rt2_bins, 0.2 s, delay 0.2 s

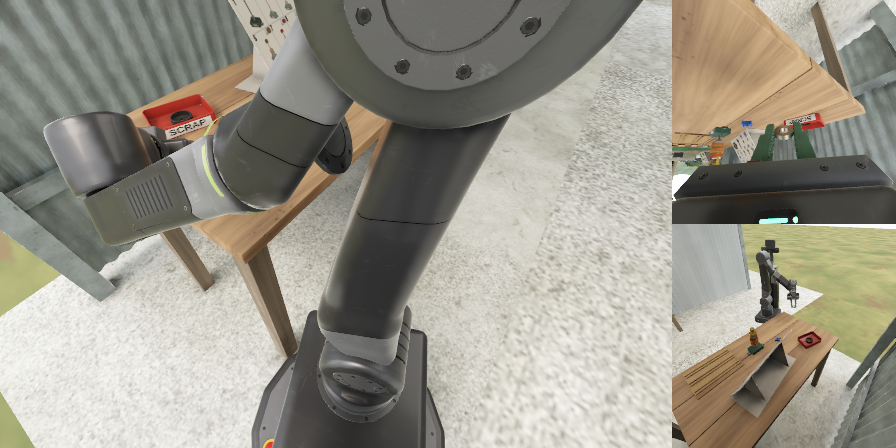R 265 373 947, 69 28 -67, -38 93 0, 25. Base. Head 11 51. Camera -97 16 1303, 62 12 -78, 20 -98 0

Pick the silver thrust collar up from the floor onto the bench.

0 128 128 128 128 128 128 254 168 96 138 128 128
